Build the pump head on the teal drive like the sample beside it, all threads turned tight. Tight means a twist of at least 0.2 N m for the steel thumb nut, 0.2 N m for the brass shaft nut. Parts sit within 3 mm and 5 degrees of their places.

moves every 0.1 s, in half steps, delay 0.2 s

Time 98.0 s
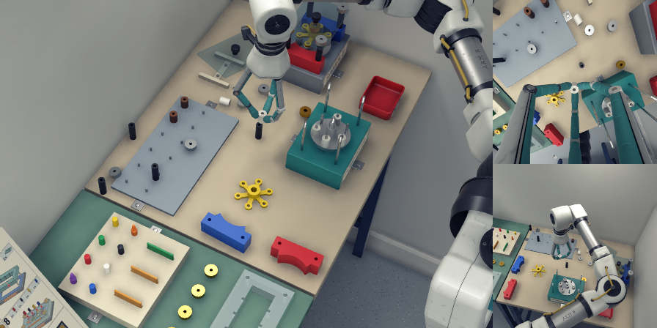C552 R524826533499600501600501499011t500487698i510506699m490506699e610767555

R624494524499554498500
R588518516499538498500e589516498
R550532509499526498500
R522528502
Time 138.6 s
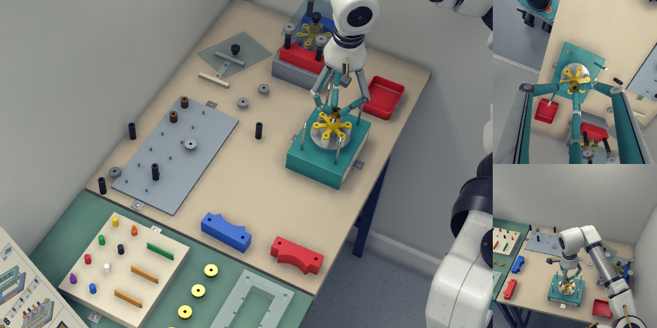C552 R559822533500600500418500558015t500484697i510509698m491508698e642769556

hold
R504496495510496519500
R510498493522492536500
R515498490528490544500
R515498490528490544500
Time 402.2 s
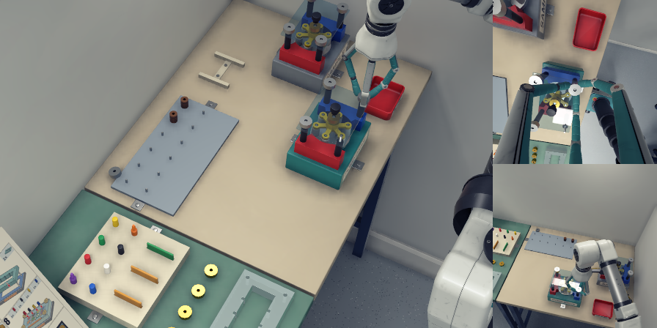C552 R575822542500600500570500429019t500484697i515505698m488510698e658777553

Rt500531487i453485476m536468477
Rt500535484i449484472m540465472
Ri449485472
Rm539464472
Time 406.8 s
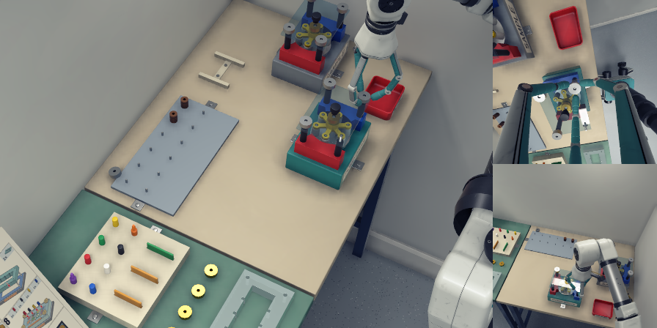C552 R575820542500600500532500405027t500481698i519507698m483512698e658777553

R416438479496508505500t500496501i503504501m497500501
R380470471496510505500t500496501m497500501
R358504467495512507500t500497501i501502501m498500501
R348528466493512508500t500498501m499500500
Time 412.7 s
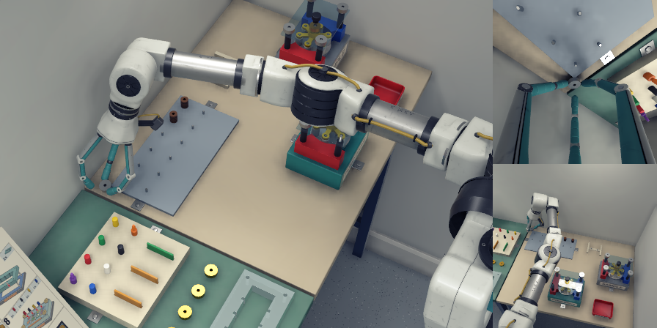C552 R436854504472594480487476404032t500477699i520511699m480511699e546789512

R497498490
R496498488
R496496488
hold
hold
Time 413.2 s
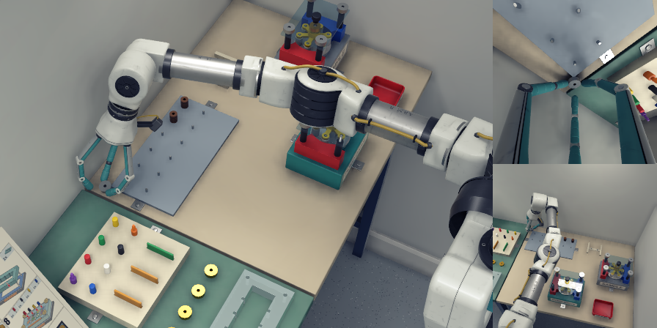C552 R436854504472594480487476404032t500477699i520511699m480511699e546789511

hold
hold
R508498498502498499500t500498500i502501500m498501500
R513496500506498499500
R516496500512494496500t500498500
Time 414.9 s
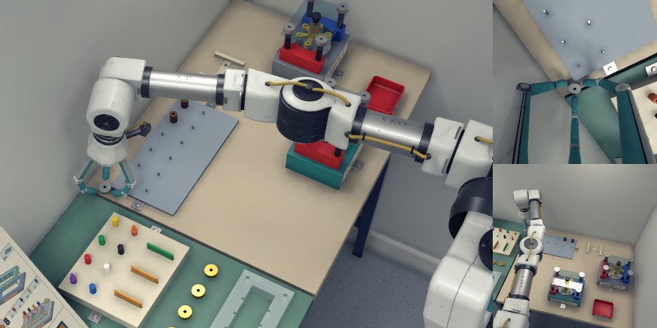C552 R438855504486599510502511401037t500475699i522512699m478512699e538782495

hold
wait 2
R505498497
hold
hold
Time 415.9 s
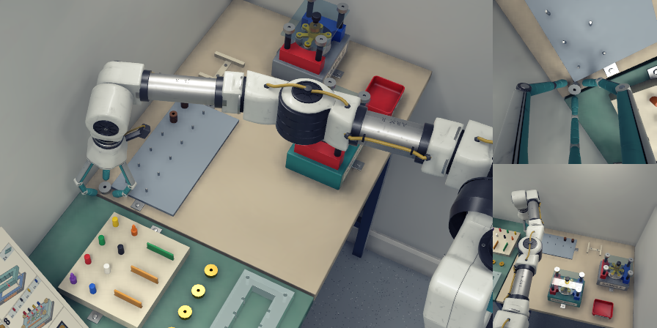C552 R438856504487598512503513401037t500475699i522512699m478512699e538782495

R503498496t500503500i498499500m502499500
Rt500505500i496498500m504498500
Rt500505500
Rt500505500i496498500m504498500
Ri496498500m504498500
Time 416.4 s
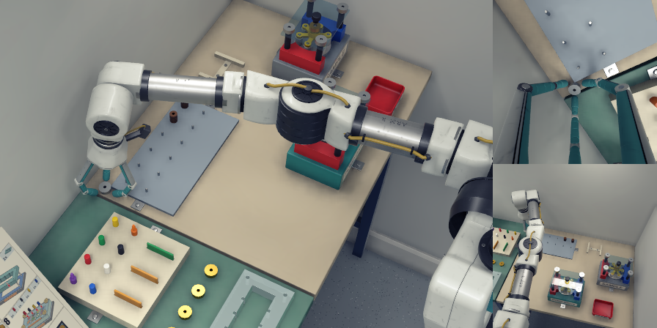C552 R438856504487598512503513401034t500477699i521512699m479512699e538782495

Rt500505498i494497498m506497498
Rt500511496i486492495m514492495
Rt500513496i484491494m517490494
Rt500512496i484490494
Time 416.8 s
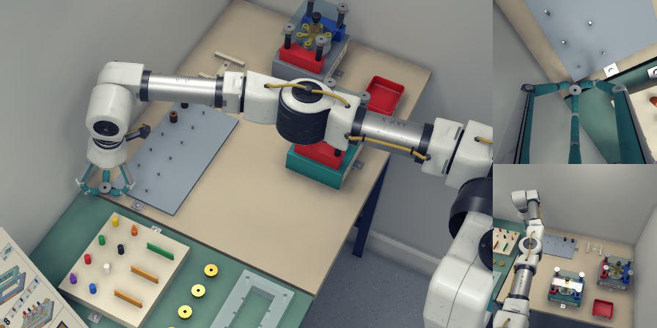C552 R438856504487598512503513401023t500482699i516509699m484509699e538782495

Ri483490493m516491494
R504494498502498499500t500512496
R505478497502496499500i482489493m517491493
R510458497502490499500m517490493
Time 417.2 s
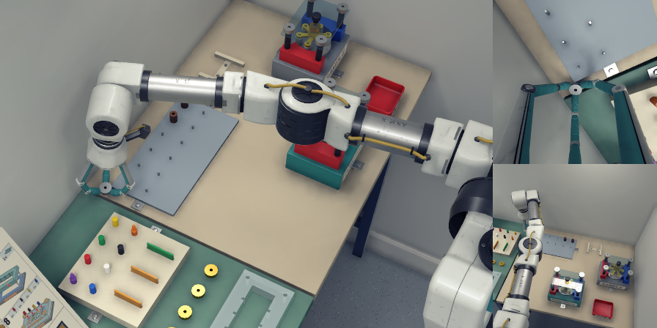C552 R438856504487598512503513401020t500484698i515509699m486508699e538782495

R531446499503474496500t500513496i481489493m518490493
R558444503505458493500i480489492
R587450506506438490500t500514496i480488492m519490493
R608452508509420486500t500514495m519489492
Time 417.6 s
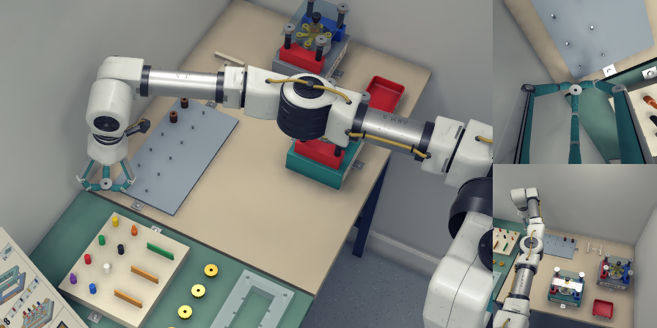C552 R439851504487598513508514401020t500485698i515509699m486508699e539780498

R620456508509404484500t500516495i477486490m522488491
R622460508511396483500
R616464509508392482500
R610464507508392482500
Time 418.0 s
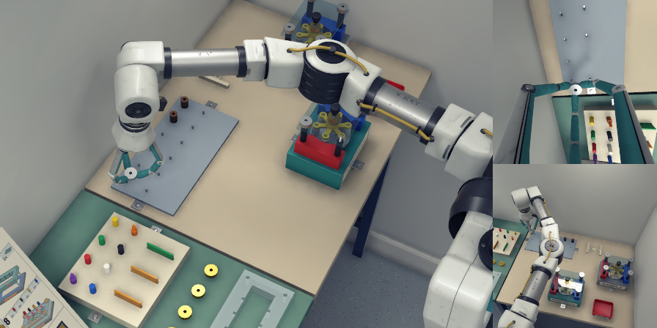C552 R455843505488598512547517413020t500485698i515509699m486508699e550777518

R603466506508392482500
R600468505508392482500
R596470506508392482500
R594470506507392483500
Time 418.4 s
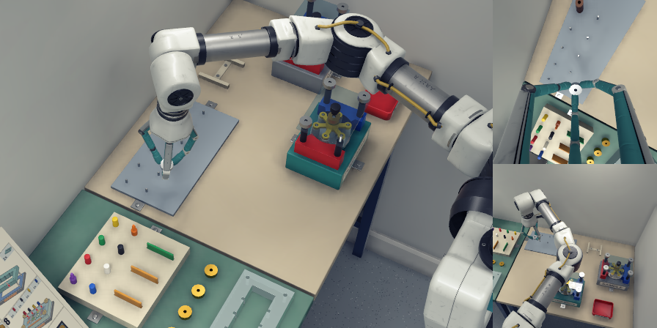C552 R473838507490599511589514457020t500485698i515509699m486508699e563774532

R591470506507392483500
R590470507505392484500
R589470505505390484500
R589470505506390486500
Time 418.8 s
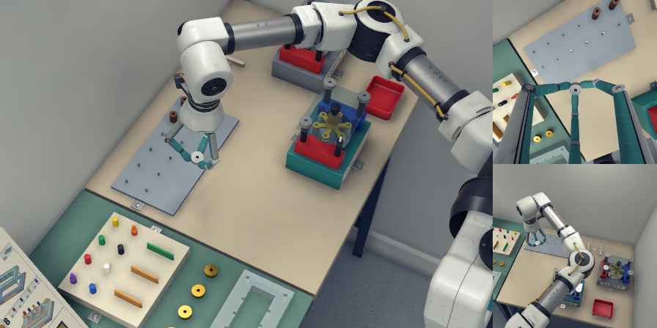C552 R488833508492599510598506517020t500485698i515509699m486508699e573772540

R589470505506390486500
R590470507504392486500
R590470507503392485500
R591470506503392485500i476486490m523489491
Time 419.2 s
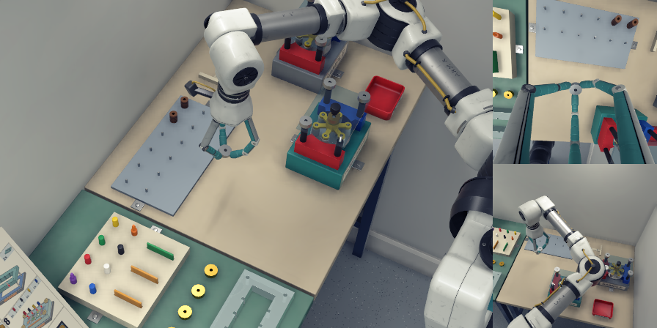C552 R503829509494599509571498571020t500485698i515509699m486508699e583770546

R594470506503390485500
R596468506501390486500
R599466506501390486500e584482526
R601466507500390487500e588472521
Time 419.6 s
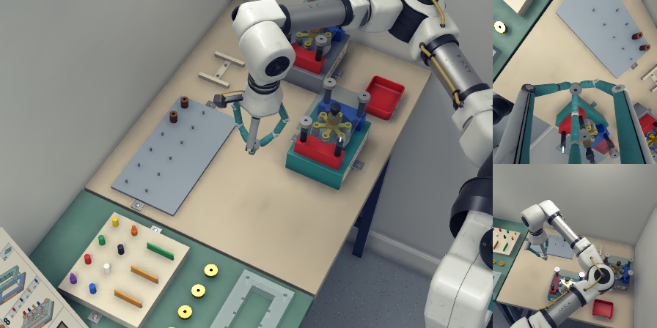C552 R518825511496600509517492598020t500485698i515509699m486509699e594770551

R607464509500390487500e594478520
R613464508500392487500e599494520
R620462508498394488500e602504516
R625462508498400488500e607508513
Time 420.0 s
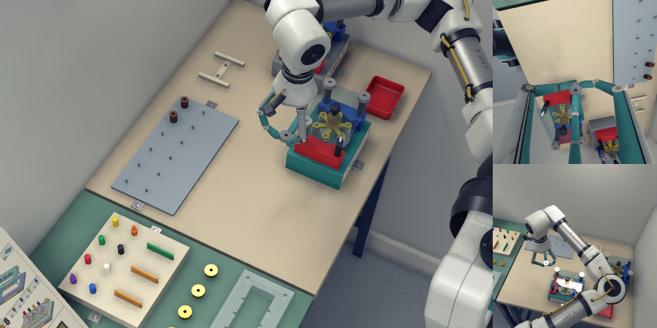C552 R534819512498600507456493590020t500485698i515509699m486509699e608766554

R613470508499414489500
R584492505500436491500
R553508501499458494500
hold
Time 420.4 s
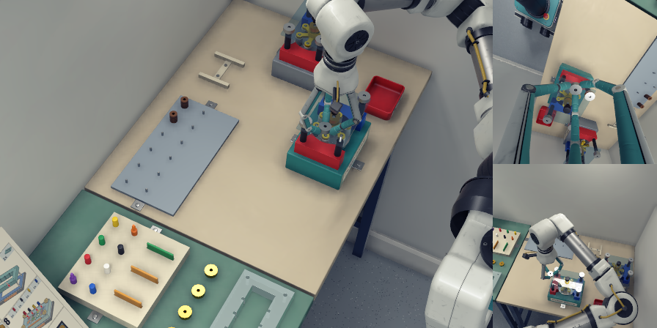C552 R554814514500600506415497552020t500485698i515509699m486509699e624767557

R510506497
hold
hold
R501498497
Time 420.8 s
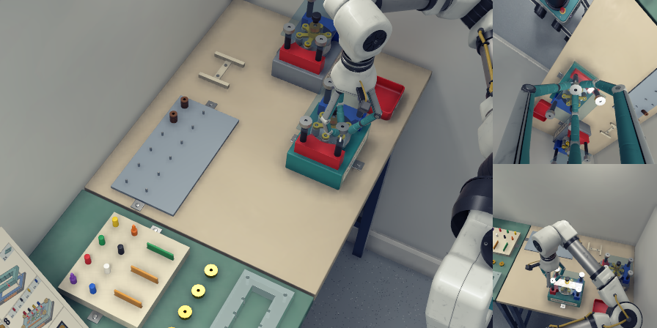C552 R561815515501600506407499536020t500485698i515509699m486509699e630768557

hold
Rt501515495i475487489
hold
R496496497
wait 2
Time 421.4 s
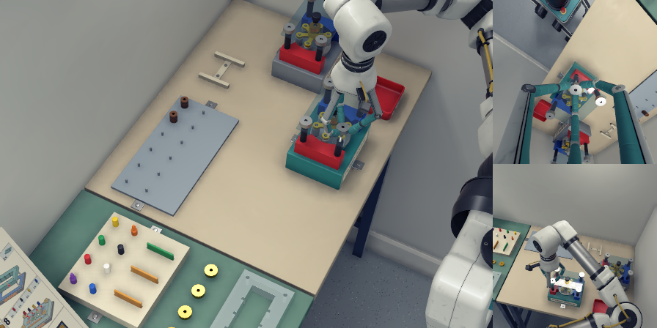C552 R561815515502600506407500536020t500485698i515509699m486509699e630769557

hold
hold
R503500496508492502500
R504504495514486504500
R506506494515484503500
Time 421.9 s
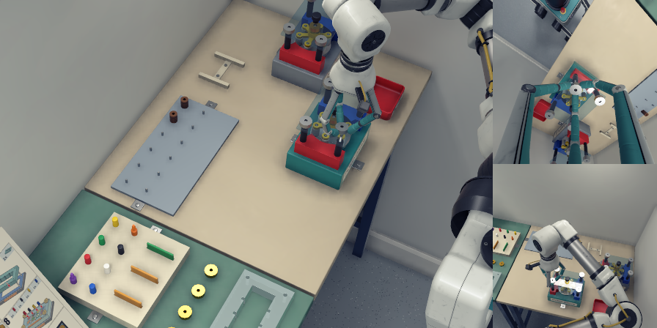C552 R560815515502600506407500536020t500485698i515509699m486509699e629768557

R503510494513488502500
R503512496
R503514496
R501514497
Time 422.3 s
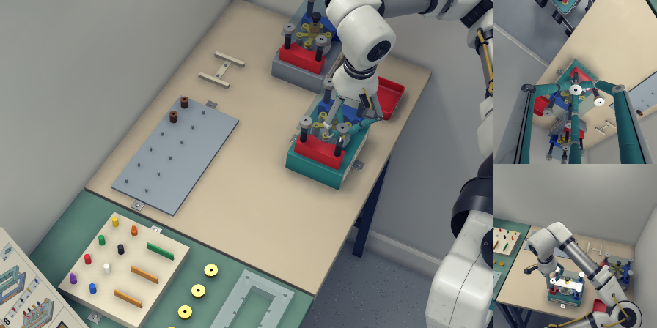C552 R561816515499599513404496529020t500485698i515509699m486509699e629768557

R501514497
R500508496500498500500t501514496
hold
hold
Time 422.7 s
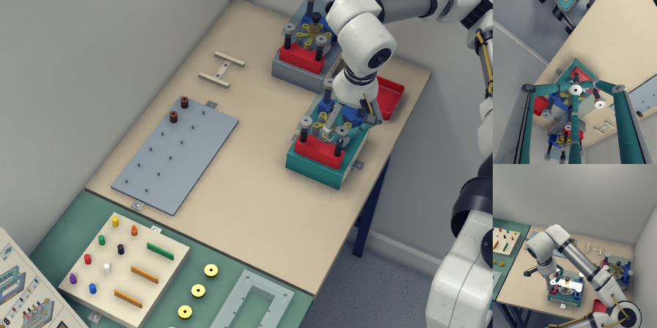C552 R561819515499599514404495528020t500485698i515509698m486509699e629769557

R501504497
hold
hold
R501492497
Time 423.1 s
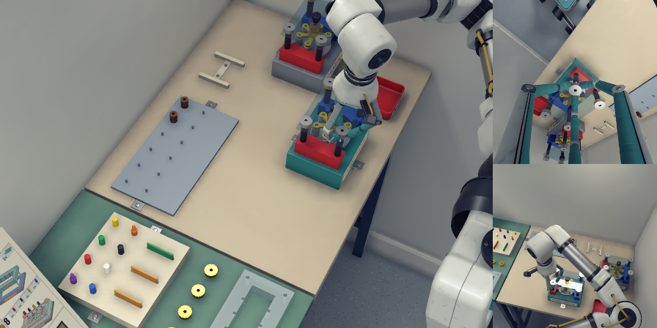C552 R561819515499599514404495527020t500485698i514509698m486508699e629769557

R501480497
R500480496
R500482496
hold
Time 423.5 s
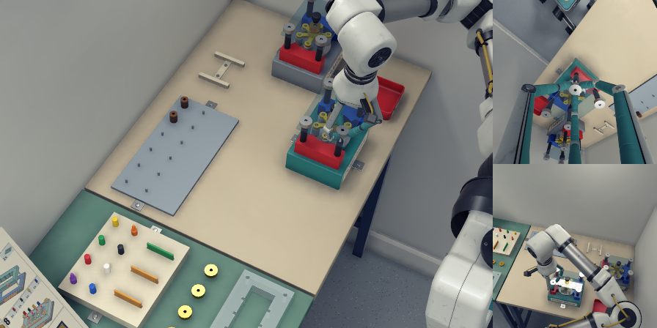C552 R561818515499599514404495527020t500484699i515509698m486508699e629769557

hold
Rt501515495i476486490m523490491
hold
R500498496501500497500e507496501
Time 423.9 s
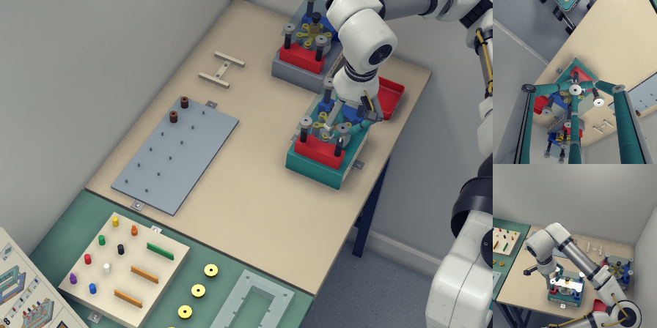C552 R561817515499599514404495527020t500484699i515509698m486508699e628768557

R500500496502498495500e499488498
R497502495501498493500e497490499
R498508496502498495500e504490500
R500512496e509494500
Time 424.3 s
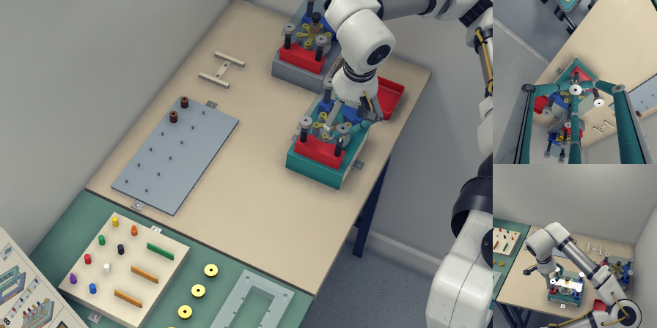C552 R561817515501599515404497526020t500484699i515508698m486508699e628767557

R501514497
hold
R501506497
R501502497
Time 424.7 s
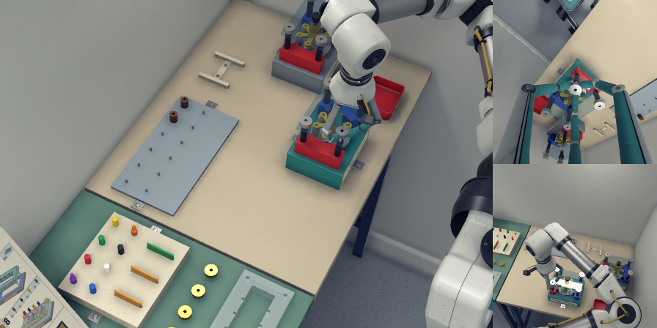C552 R561819515502599515403498526020t500484699i515508698m486508699e627765556

hold
hold
R501500497500466500500
R504504498500432500500
